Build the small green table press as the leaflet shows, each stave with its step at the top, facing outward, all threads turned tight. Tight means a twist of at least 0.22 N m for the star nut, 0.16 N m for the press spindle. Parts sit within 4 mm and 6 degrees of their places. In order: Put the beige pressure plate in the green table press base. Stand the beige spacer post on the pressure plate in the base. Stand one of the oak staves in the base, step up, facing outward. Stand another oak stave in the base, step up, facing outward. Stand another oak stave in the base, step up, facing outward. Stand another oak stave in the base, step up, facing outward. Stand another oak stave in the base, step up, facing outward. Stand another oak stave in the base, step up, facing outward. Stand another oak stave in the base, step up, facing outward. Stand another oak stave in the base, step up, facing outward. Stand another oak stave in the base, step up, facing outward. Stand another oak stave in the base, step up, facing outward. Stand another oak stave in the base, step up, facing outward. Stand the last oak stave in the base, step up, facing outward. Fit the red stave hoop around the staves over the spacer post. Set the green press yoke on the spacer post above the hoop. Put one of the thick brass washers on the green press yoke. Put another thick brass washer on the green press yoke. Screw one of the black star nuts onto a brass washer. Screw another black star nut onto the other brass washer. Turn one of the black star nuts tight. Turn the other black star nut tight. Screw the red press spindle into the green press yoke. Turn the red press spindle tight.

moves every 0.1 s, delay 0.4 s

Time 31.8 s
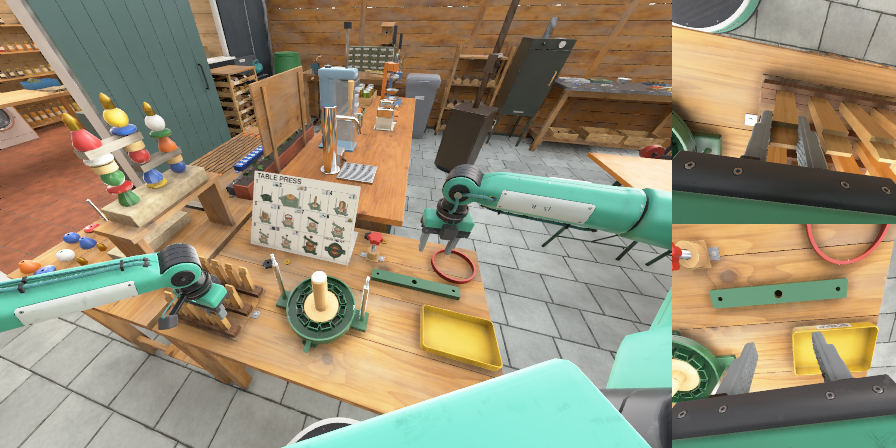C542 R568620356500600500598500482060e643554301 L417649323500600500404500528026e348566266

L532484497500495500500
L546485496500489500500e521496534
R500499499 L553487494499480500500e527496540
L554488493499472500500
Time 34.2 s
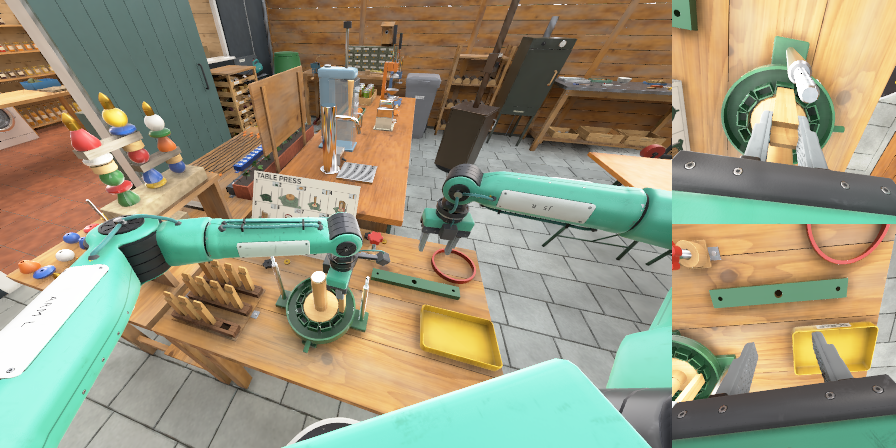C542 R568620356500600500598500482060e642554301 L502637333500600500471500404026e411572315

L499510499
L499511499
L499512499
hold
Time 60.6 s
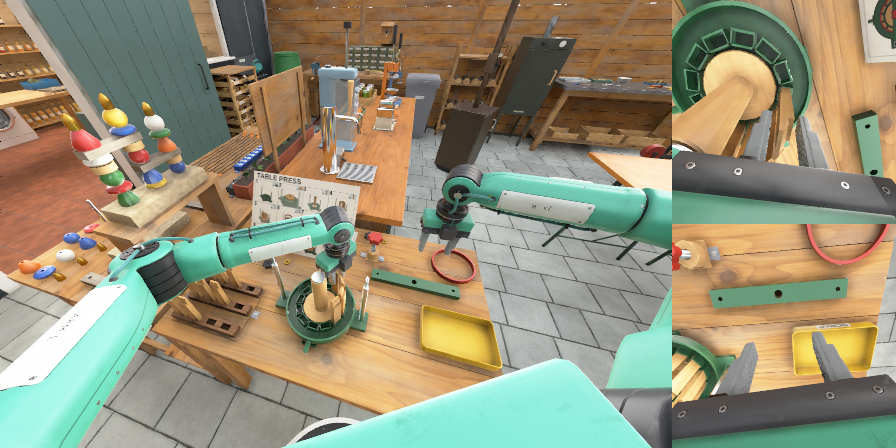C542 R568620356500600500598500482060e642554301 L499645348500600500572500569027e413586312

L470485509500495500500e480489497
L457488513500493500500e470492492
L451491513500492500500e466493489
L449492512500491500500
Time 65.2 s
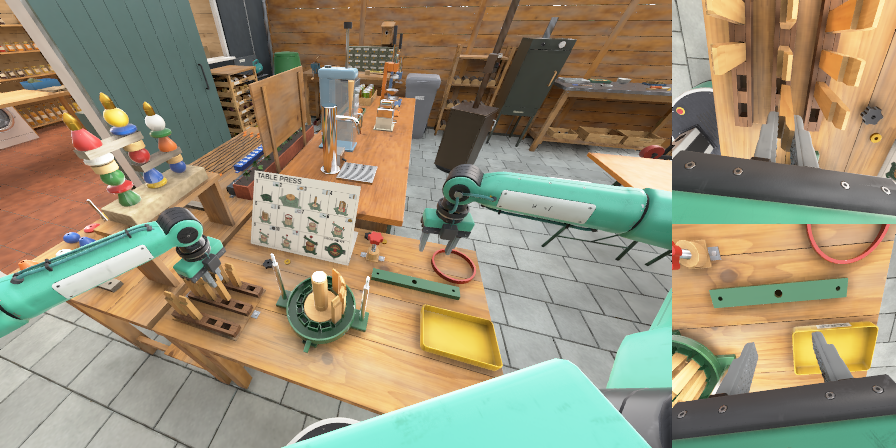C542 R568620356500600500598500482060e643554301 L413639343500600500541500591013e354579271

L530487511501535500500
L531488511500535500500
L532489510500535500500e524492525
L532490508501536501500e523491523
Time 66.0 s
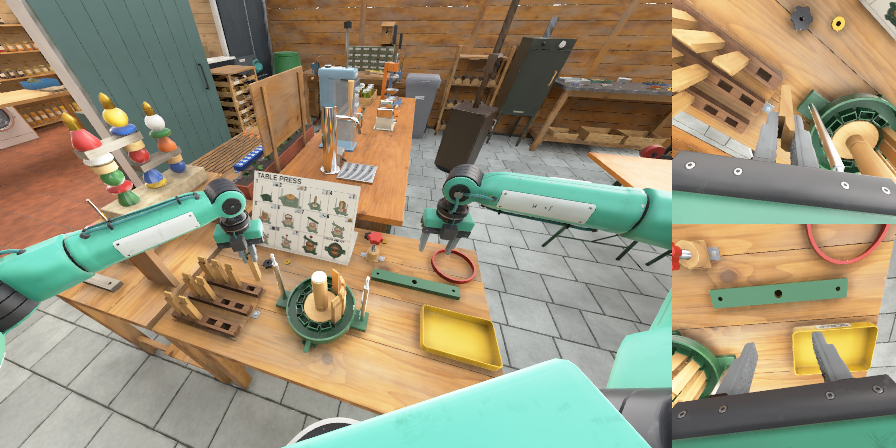C542 R568620356500600500598500482060e643554301 L439629354500600499599500512013e369573292

L535499500501535500500
L535501498500536500500
L534503497500536500500e526498515
L533507496501535500500e524498513
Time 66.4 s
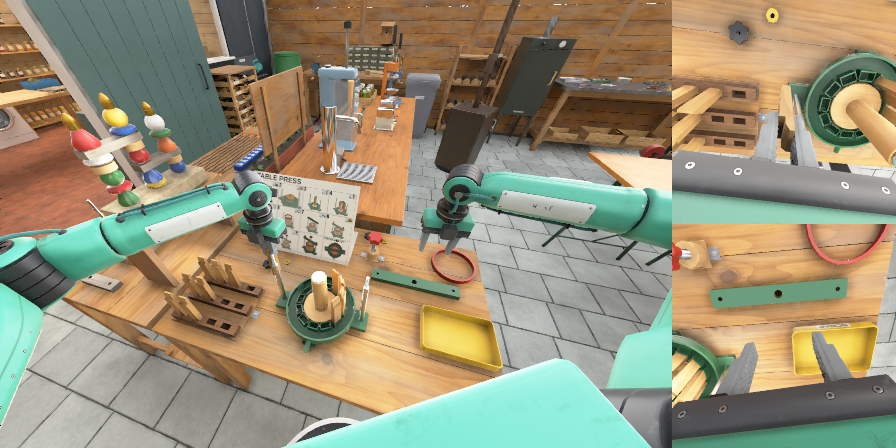C542 R568620356500600500598500482060e642554301 L453626357500600500591500460013e379571300

L533509495501535500500
L532511494500535500500
L531513494500535500500
L529514493500534500500
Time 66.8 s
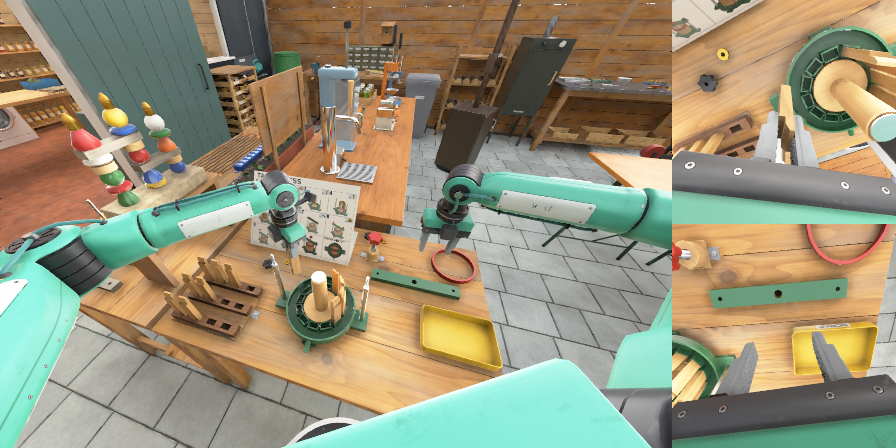C542 R568620356500600500598500482060e642554301 L468626357500600500558500419013e390570306

L526513493501531500500
L519511495501523499500
L512507496500515499500
L505503497500508500500
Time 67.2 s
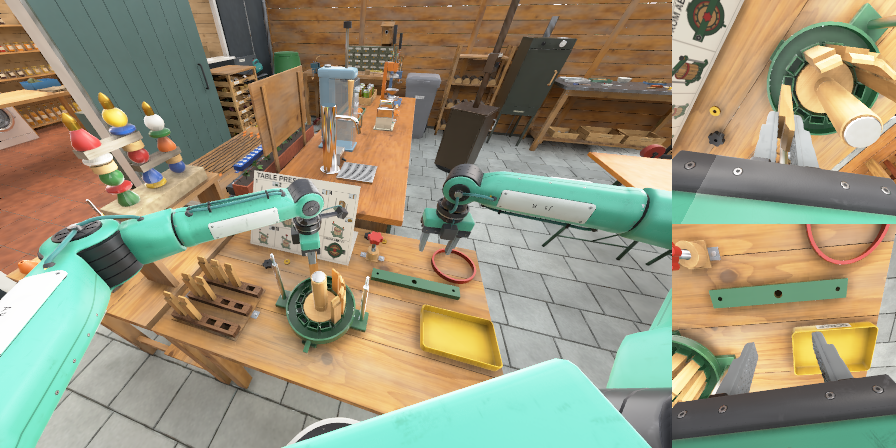C542 R568620356500600500598500482060e642554301 L482631355500600500509500400013e400572311

hold
hold
hold
hold
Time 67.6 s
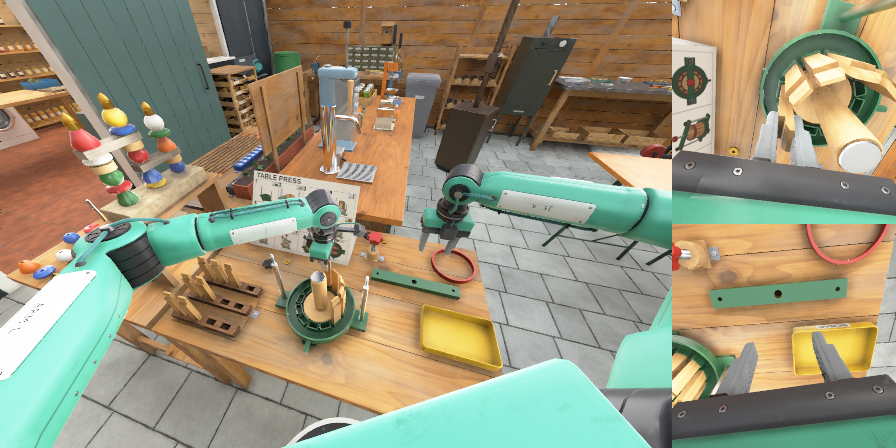C542 R568620356500600500598500482060e642554301 L491636353500600500474500403013e407574313

L497502500
L496505502
L496508501
L498509500e501501500
L499512499e503505500
L500514499e503509499
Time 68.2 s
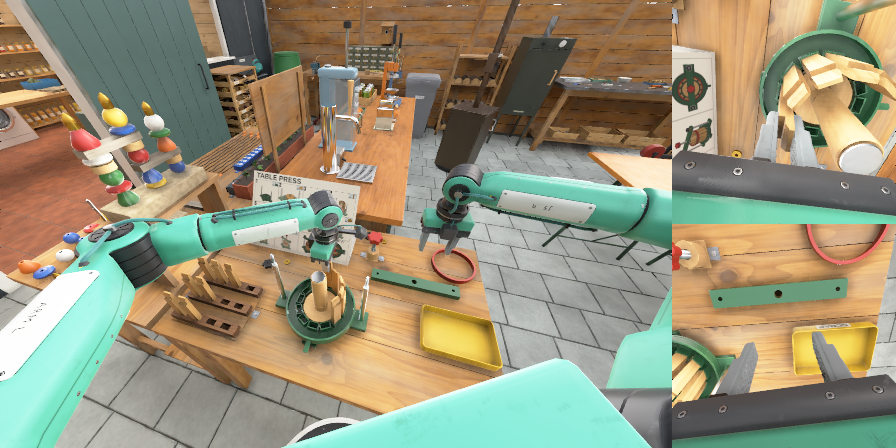C542 R568620356500600500598500482060e642554301 L491637353500600500472500404013e407575313

L500510499e502507499
Le501501500
hold
hold
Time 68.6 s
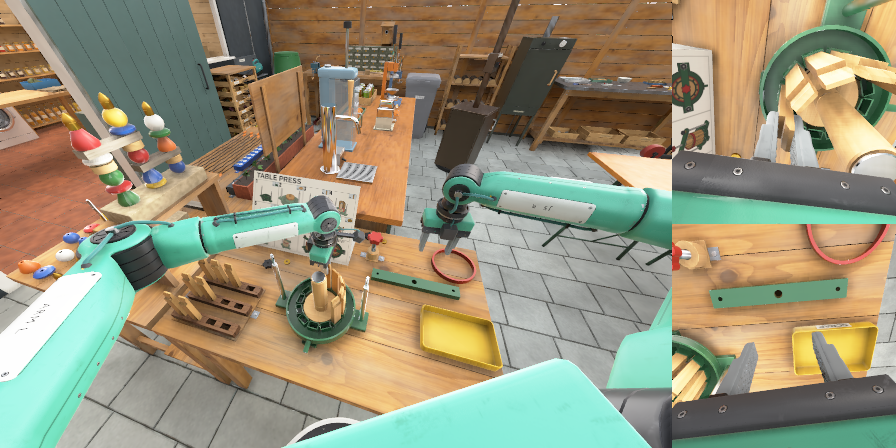C542 R568620356500600500598500482060e642554301 L491642354500600500472500404013e407576313

L499500499501500500514
hold
hold
L499499498
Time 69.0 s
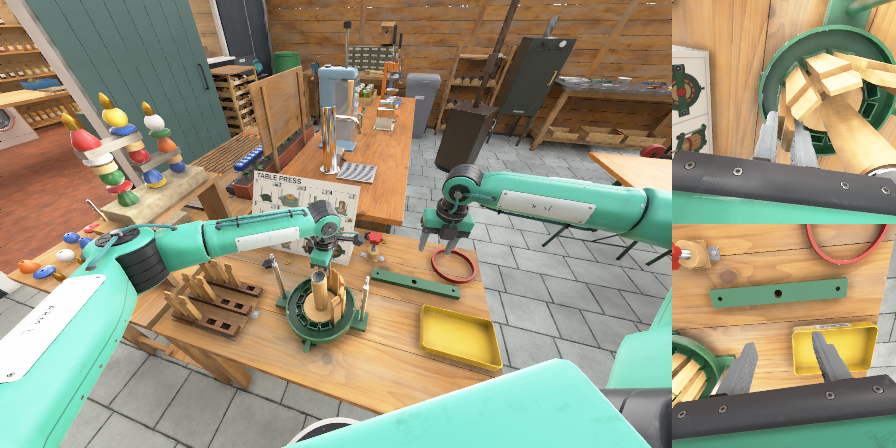C542 R568620356500600500598500482060e642554301 L491644354500600500472500404013e407577313

hold
hold
hold
L499486499
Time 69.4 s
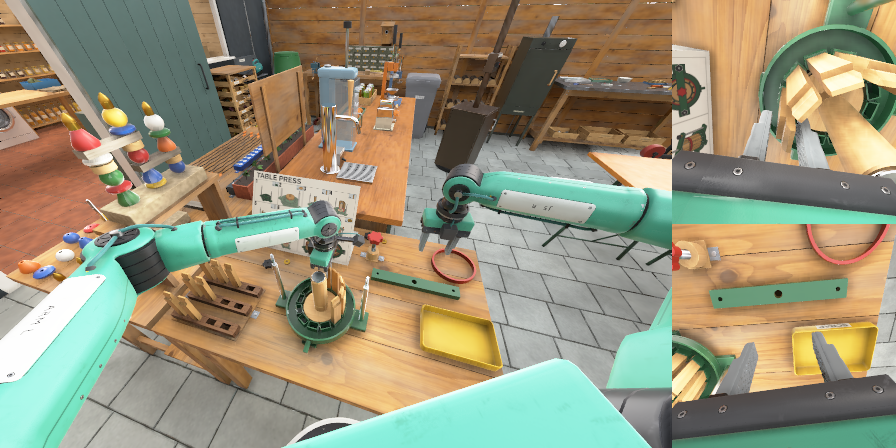C542 R568620356500600500598500482060e642554301 L491644354500600501472501404027e407577313

L499473499500499500500
L495471499500493500500
L489476500500486500500
L480484501500477500500
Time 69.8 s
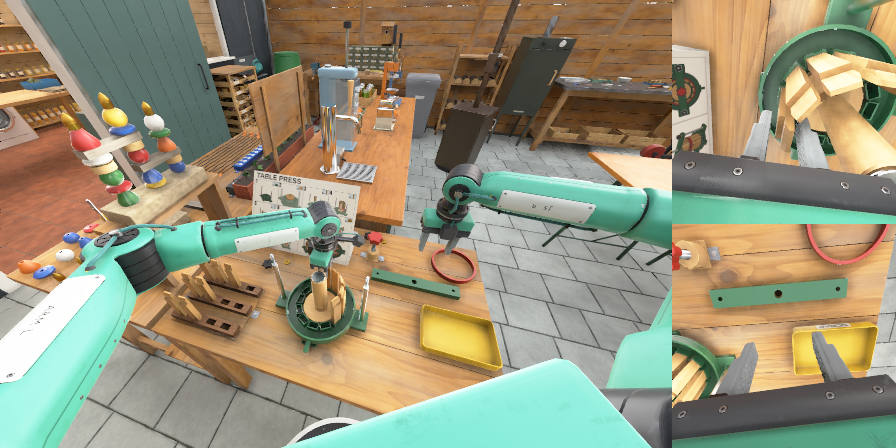C542 R568620356500600500598500482060e642554301 L491644353500600501472501404027e407577313

L473491502499469499500
L469495502499464499500e479499492
L468496502500463500500
L469495502500464500500
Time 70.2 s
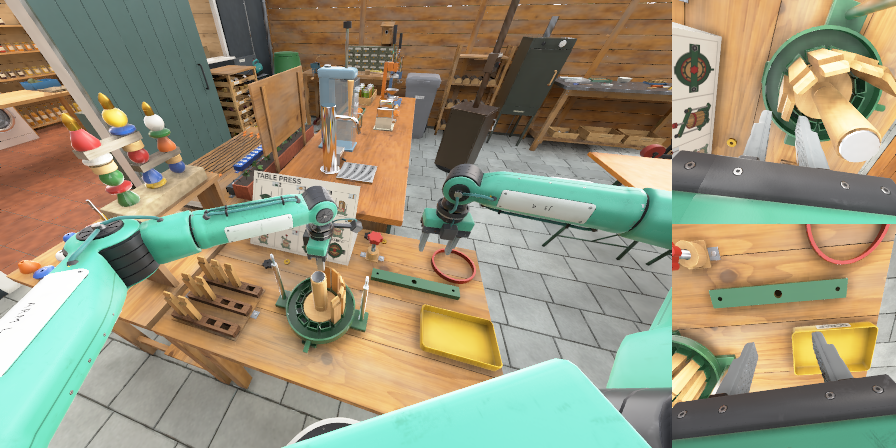C542 R568620356500600500598500482060e642554301 L488633354500600501486501401027e404573313

L469496502500464500500
L469498501500464500500
L469499501500464500500
L468499501500464500500e480500488
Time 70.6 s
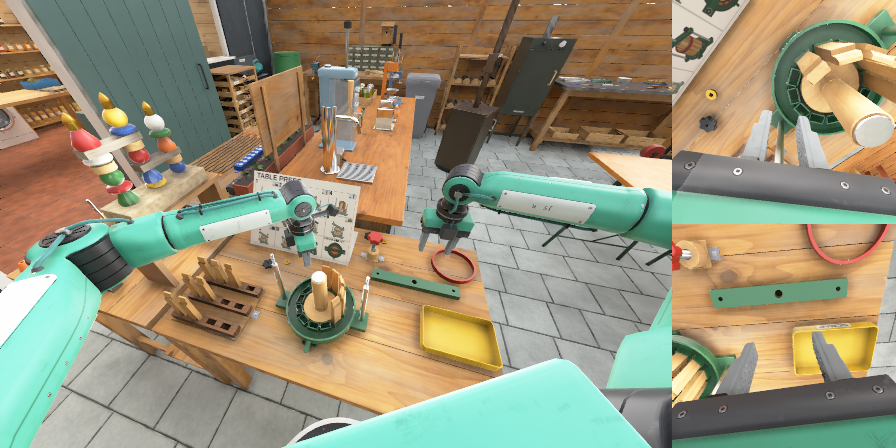C542 R568620356500600500598500482060e642554301 L475631355500600500538501407027e395572309

L468499502500464500500e481499488
L469500501500464499500e481502487
L469501501500464499500e482503487
L469502501500464500500
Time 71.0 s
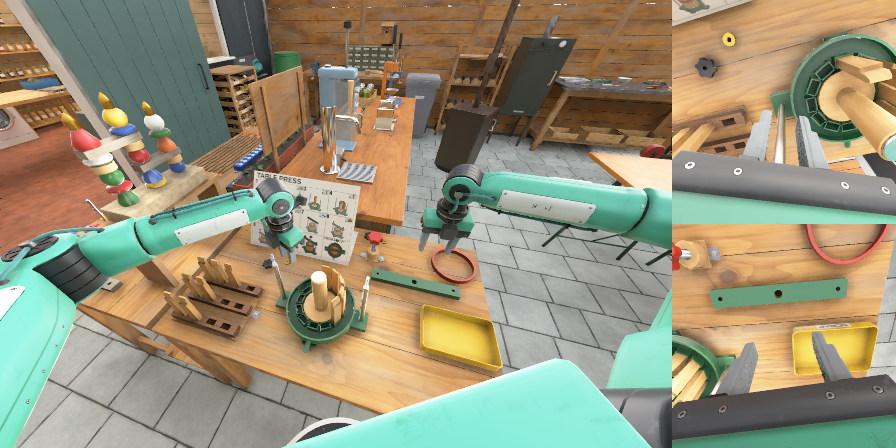C542 R568620356500600500598500482060e642554301 L462630357499600500580501440027e386574304

L469502501500464500500
L469503500500464500500
L469504499500464499503
L469505499500464499500
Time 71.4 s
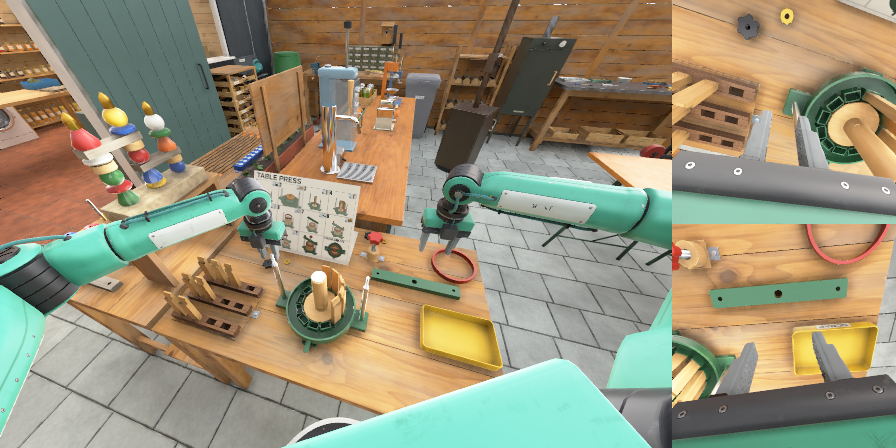C542 R568620356500600500598500482060e642554301 L448631358500600500600500490027e377574298

L469505499500464500500e487502487
L469506498500464500500
L469505499500465500500
L470505499500466500500
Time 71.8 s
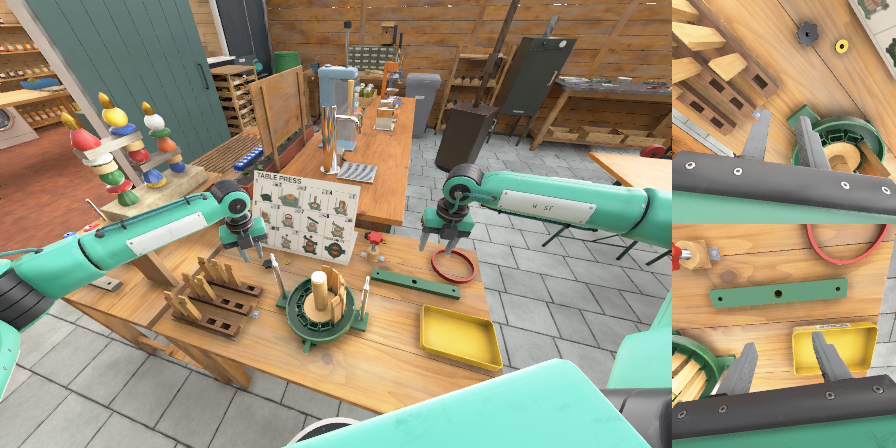C542 R568620356500600500598500482060e642554301 L435633358500600500590500543030e370576292

L473505499500468500500
L479505498500477499500
L485504499500487500500
L492501499500494500500
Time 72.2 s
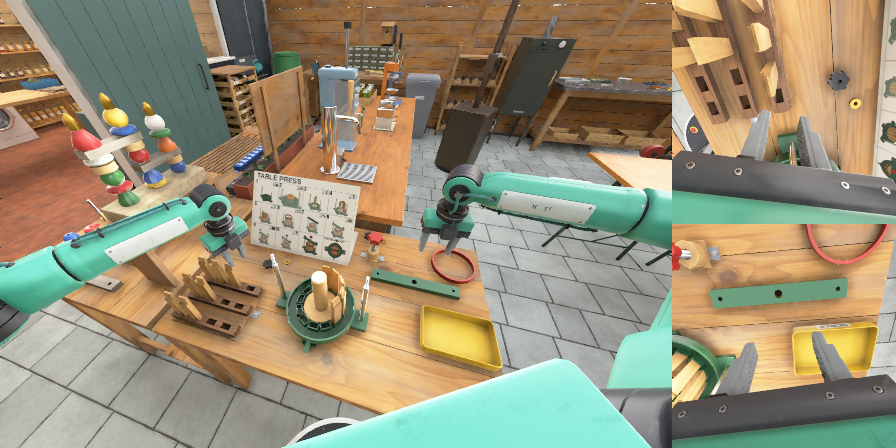C542 R568620356500600500598500482060e643554301 L422636358500600500556500583030e364578286

hold
hold
hold
L502512497e502502502
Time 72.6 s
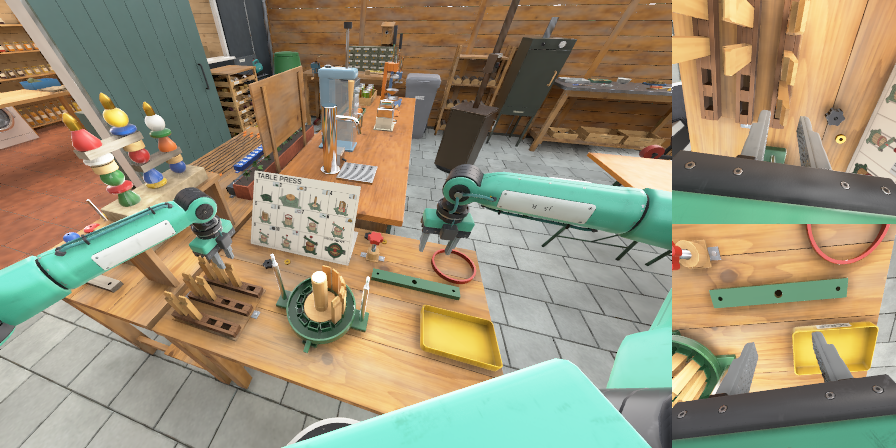C542 R568620356500600500598500482060e643554301 L414638358500600500529500596030e361580281

L504523496
L503526497
L500522498
L499514499
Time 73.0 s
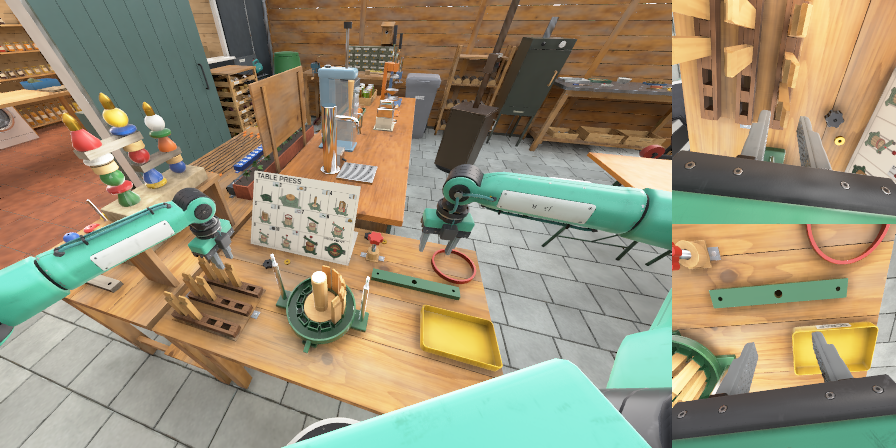C542 R568620356500600500598500482060e643554301 L414638358500600500528500596030e361580281

hold
L500500499
L500499499500499500476
hold
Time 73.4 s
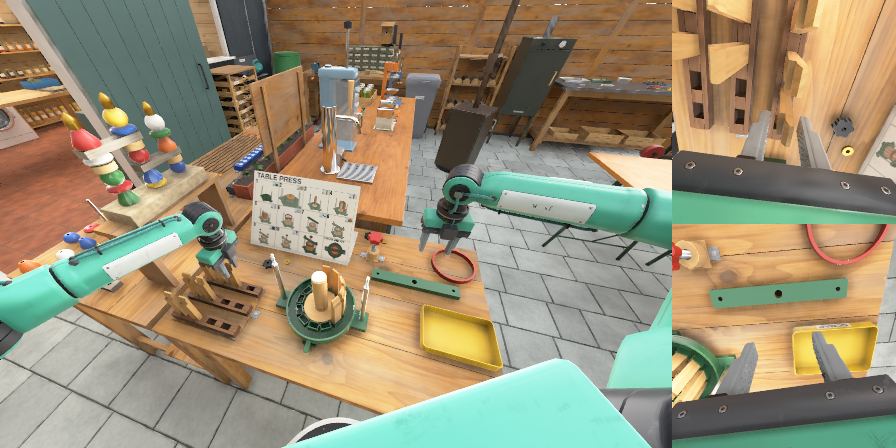C542 R568620356500600500598500482060e643554301 L415649357500600499529501596030e362583281

L500499499
hold
hold
hold
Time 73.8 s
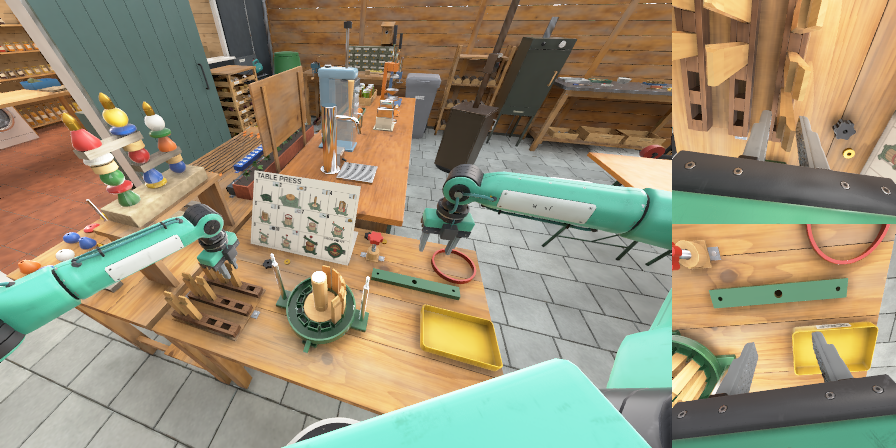C542 R568620356500600500598500482060e643554301 L415649357500600499528501596016e362584281

L500487499
L501475499501502500500
L507474499501509500500
L515482499500518500500
L523488500500527500500e510492514
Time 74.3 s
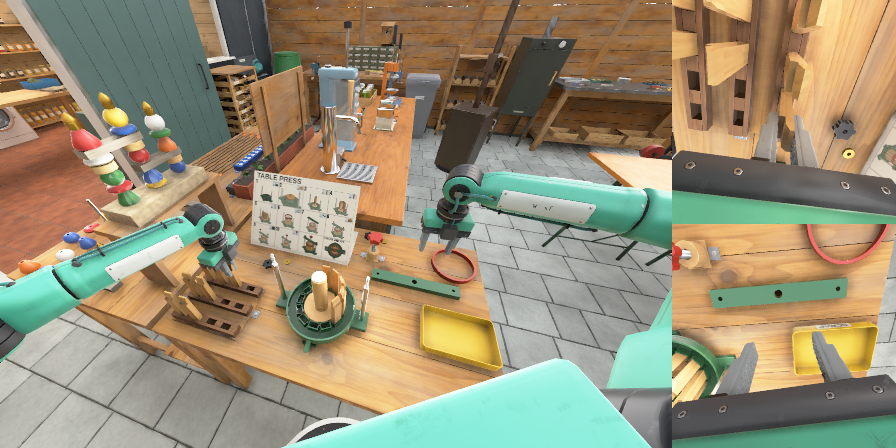C542 R568620356500600500598500482060e643554301 L415649357500600499528501596013e362584281

L529491501500533500500
L531492501500535500500
L531493500500535500500
L531494500500535500500
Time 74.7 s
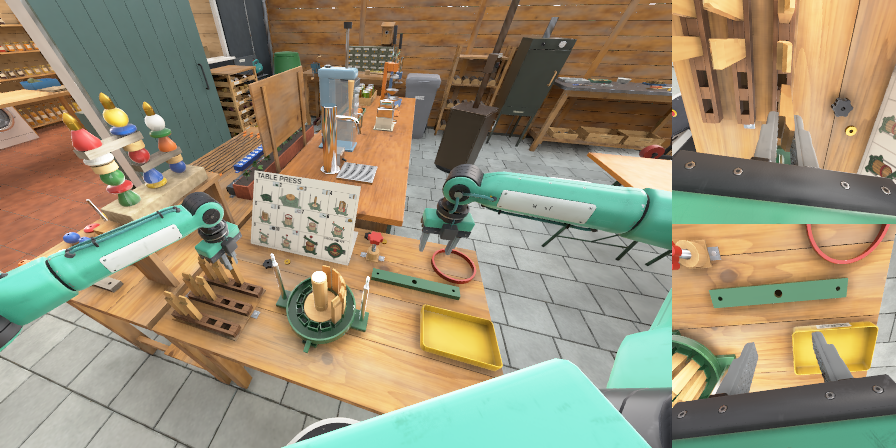C542 R568620356500600500598500482060e643554301 L420640357500600500545500589013e362580283

L531494500501535500500e517495517
L531494500501536500500e518495517
L531494499500536500500e519495517
L532496498500535500500e521498517
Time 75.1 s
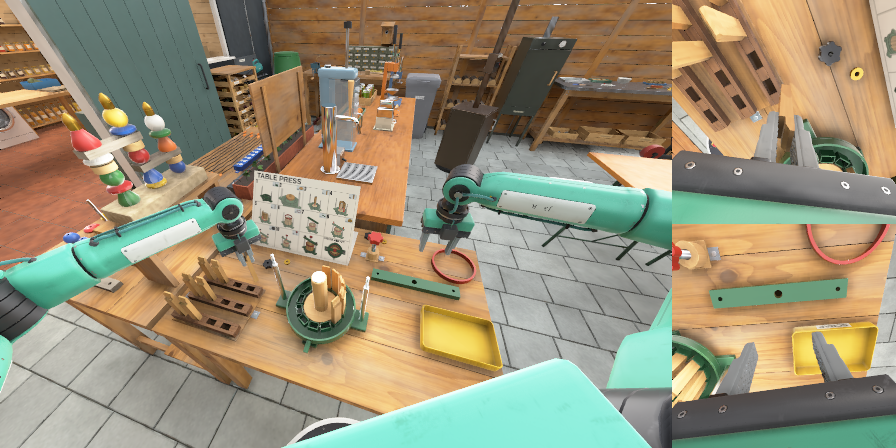C542 R568620356500600500598500482060e642554301 L433637358500600499584500555013e368578289

L532497498501535500500e521497516
L531499497501535500500
L531501496500535500500
L531502495500536500500
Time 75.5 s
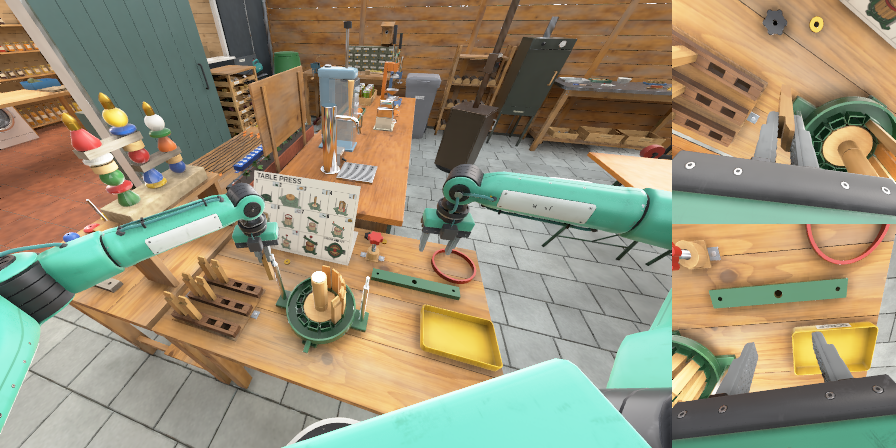C542 R568620356500600500598500482060e642554301 L447635358500600499600500504013e375576296

L531502494500536500500
L531502494501535500500
L531502494501535500500e522498512
L529501494500534500500e523497512
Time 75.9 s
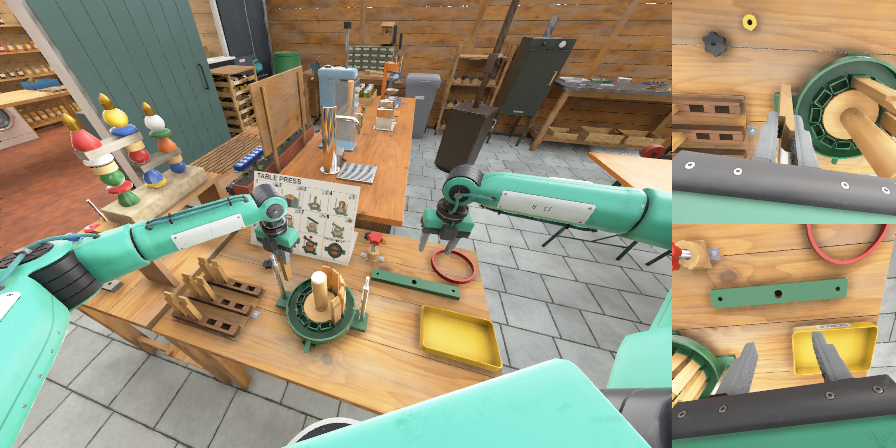C542 R568620356500600500598500482060e642554301 L461635357500600500588500453013e384576302

L527500494500531500500e521498510
L520500495500524500500e516499507
L513500496501515500500e511498505
L506500497501507500500e505500502
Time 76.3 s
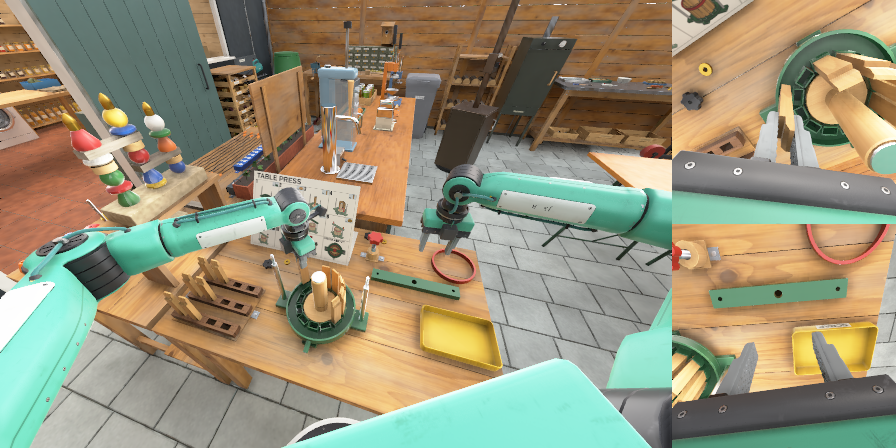C542 R568620356500600500598500482060e642554301 L474636355500600500552500415013e393575307

hold
hold
hold
L499503498
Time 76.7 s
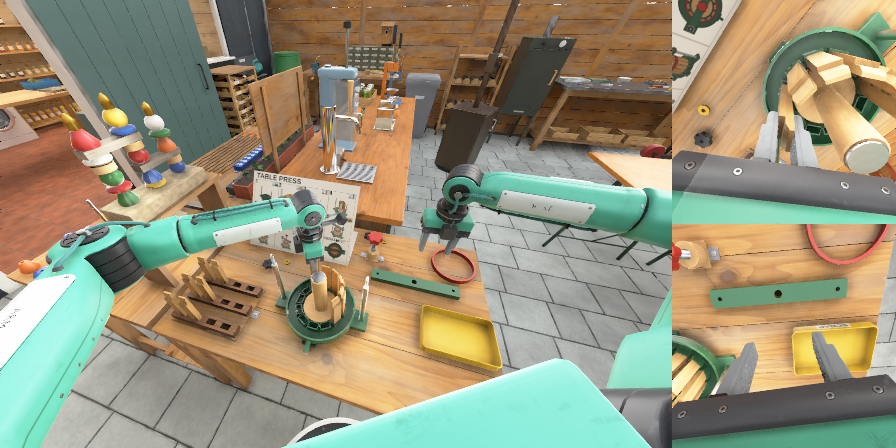C542 R568620356500600500598500482060e642554301 L482637354500600500524501403013e399574310

L499507498
L499510498
L499510499
L499512499
L499512499
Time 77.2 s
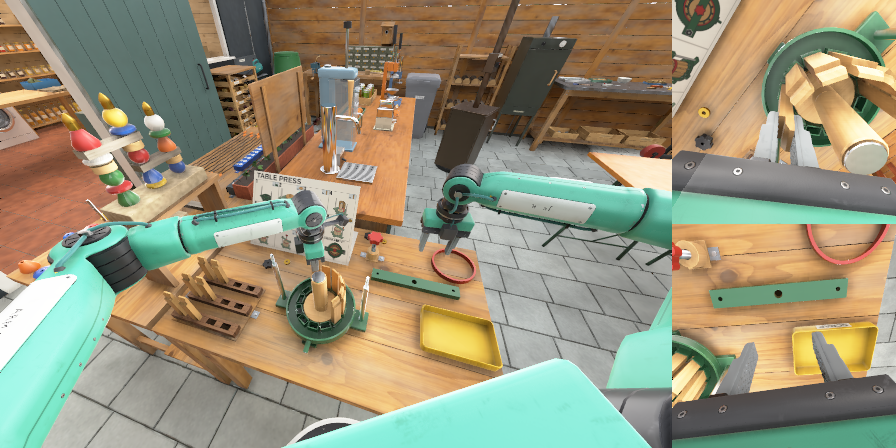C542 R568620356500600500598500482060e642554301 L482637354500600500524501403013e400575310

L500507498
L500501499
L499501499500500500500
L499501499
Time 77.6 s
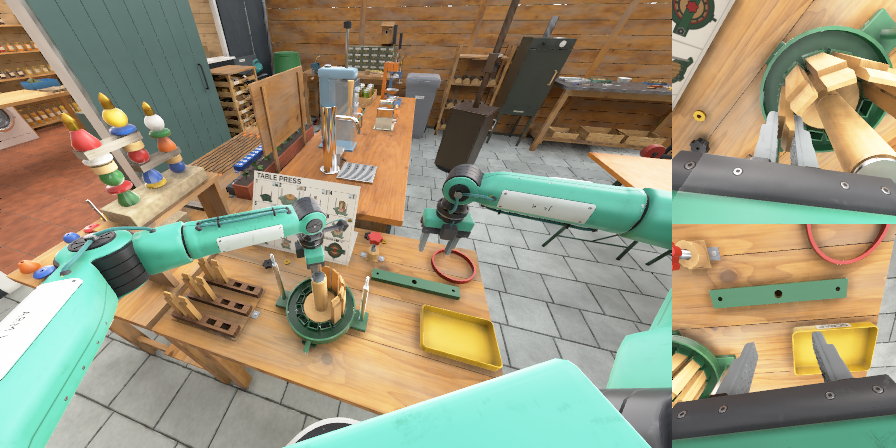C542 R568620356500600500598500482060e642554301 L482642353500600500524500403013e400577310

L499501499500500500514
hold
hold
hold
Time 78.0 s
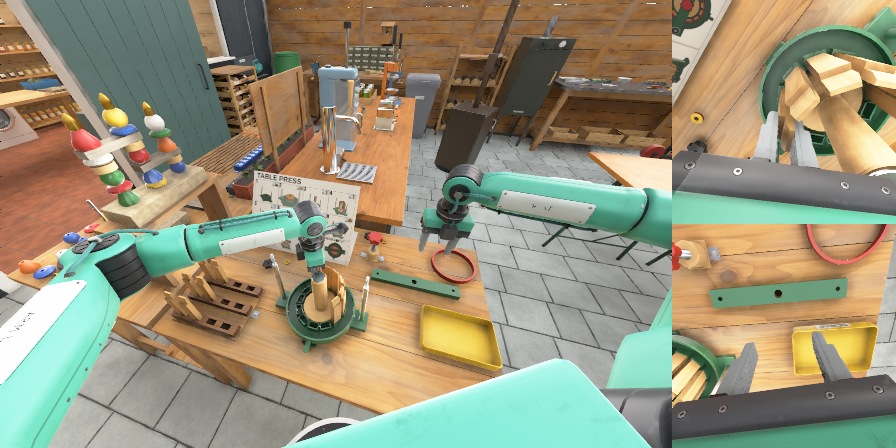C542 R568620356500600500598500482060e642554301 L482644354499600501524501403013e400579310

L500496498
L500485498
L499474499
L495471501500498500500
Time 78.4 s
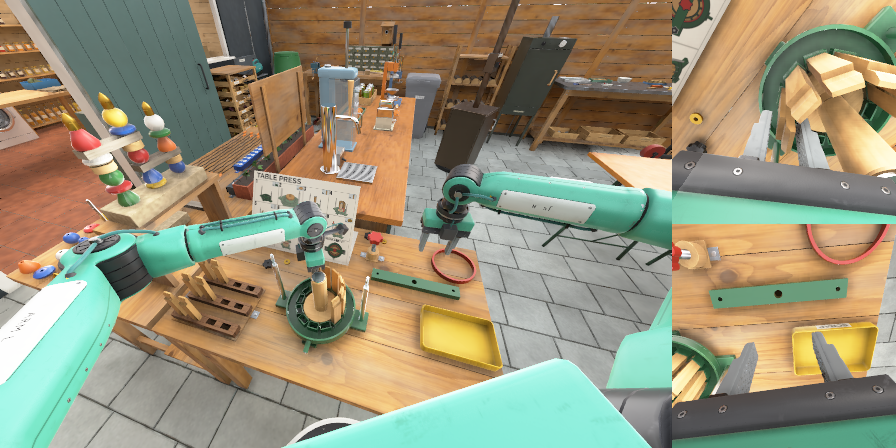C542 R568620356500600500598500482060e642554301 L482645353499600500524501403027e400579310

L490475502500496500500
L475479507500491500500e486488496
L460483510500486500500e476488491
L450487510500483500500
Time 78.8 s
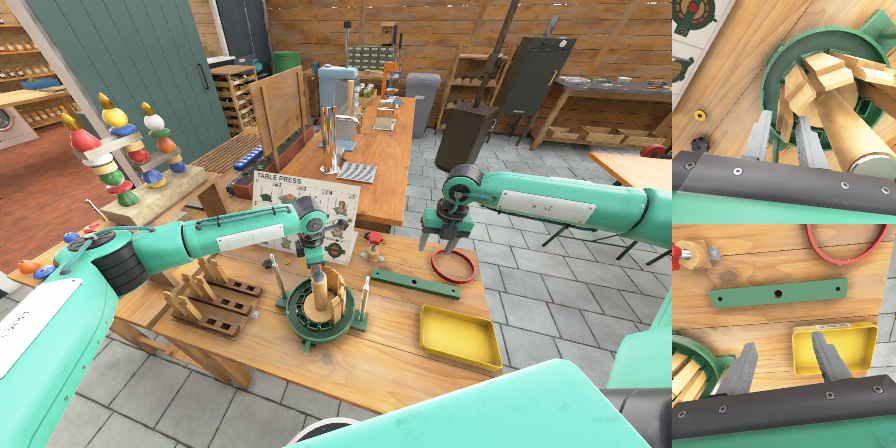C542 R568620356500600500598500482060e642554301 L482639353499600501524501403027e400576310

L447489508500482500503
L445493502500482499500
L445496496500482500503
L446501489500482500500e465499474
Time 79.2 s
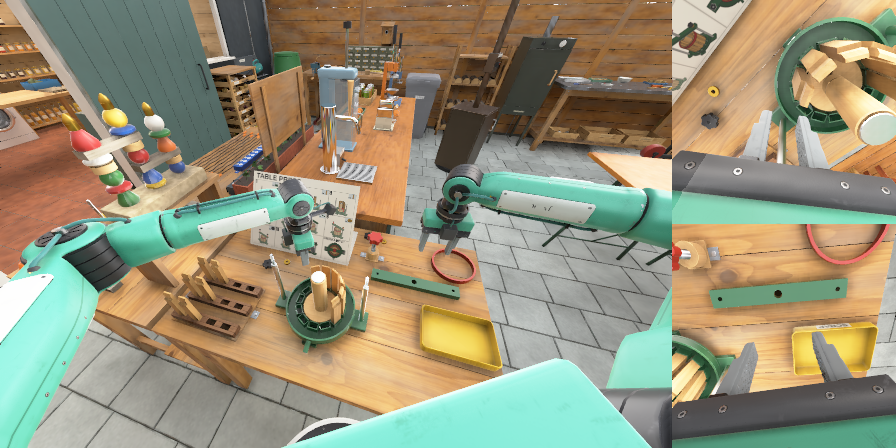C542 R568620356500600500598500482060e642554301 L472630357499600500536501407027e392571308

L447503484500482500500e464499470
L449506478500482500500e464503466
L451508474500482500503e466505464
L453509471500482500500e467504461
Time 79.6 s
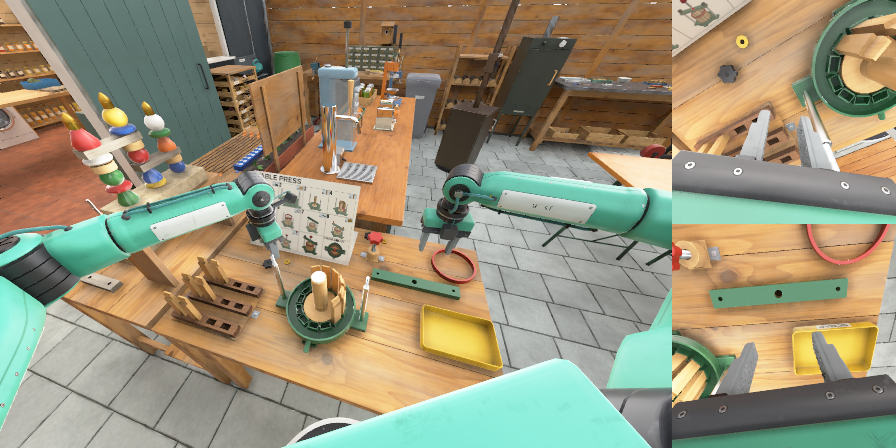C542 R568620356500600500598500482060e642554300 L449627358499600500560501420031e377570299

L454509470500482500500e469503459
L454509469499482499500e471501457
L454509469499483499500e474499457
L455509471500486500500
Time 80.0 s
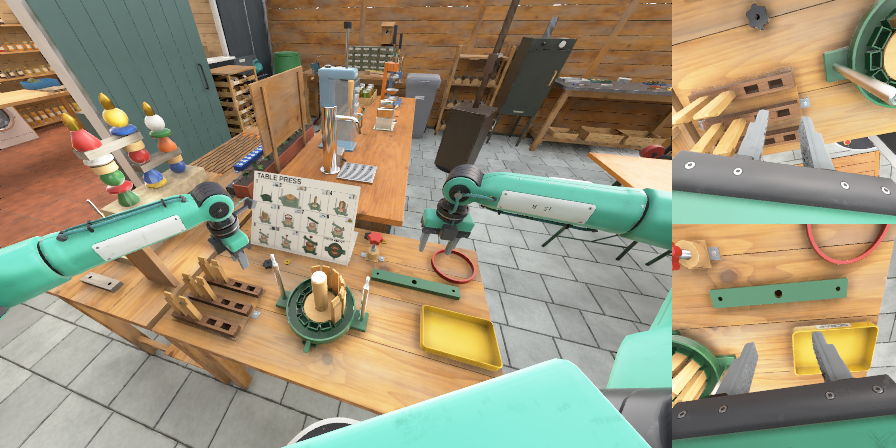C542 R568620356500600500598500482060e643554301 L428630350499600500579501439034e361570284

L458509475500489500500
L468507482500494500500
L479505490
L490503495
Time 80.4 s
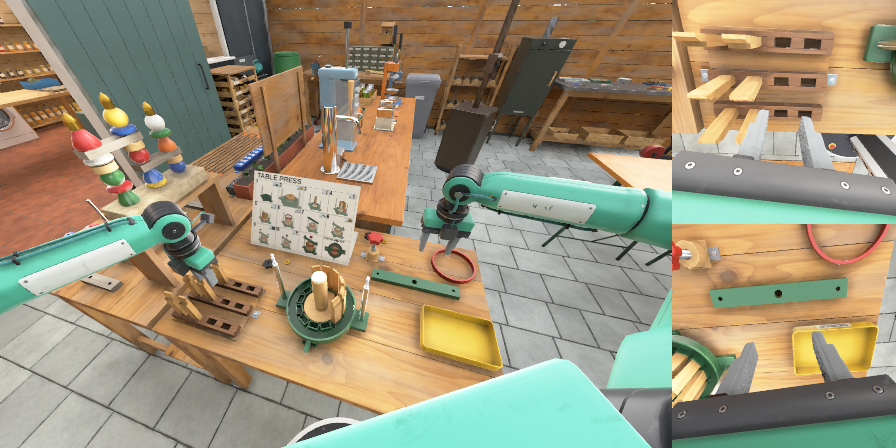C542 R568620356500600500598500482060e643554301 L408634337500600500592500462034e348571265

hold
L500499499
hold
L500501499
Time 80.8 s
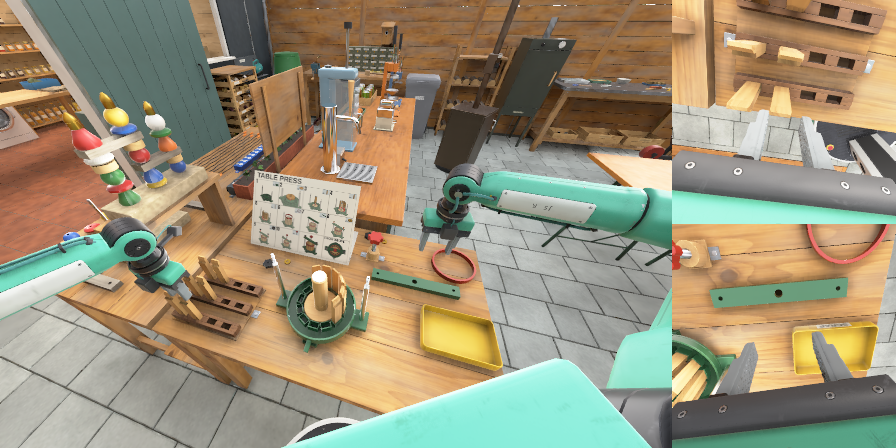C542 R568620356500600500598500482060e643554301 L394637330500600500596500471034e343571252

L500512499
L501522499
L501525498
L501521498
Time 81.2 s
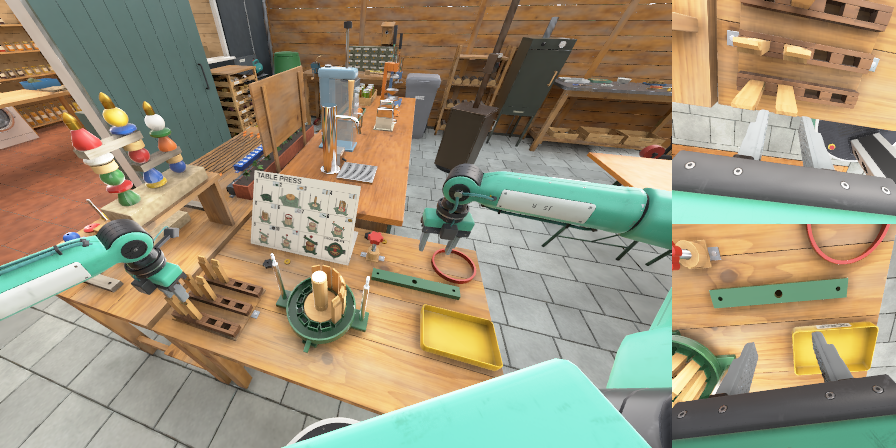C542 R568620356500600500598500482060e643554301 L393637329500600500596500471034e342571251

L500513498
hold
L499500499500499500500
L500499500500499500481
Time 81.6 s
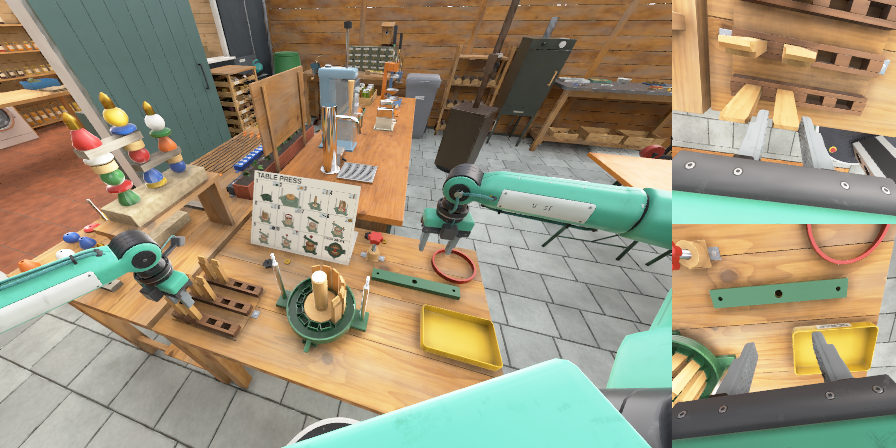C542 R568620356500600500598500482060e643554301 L393646329500600500596500471034e343574252

L500499500500500500500
L500499499
hold
hold
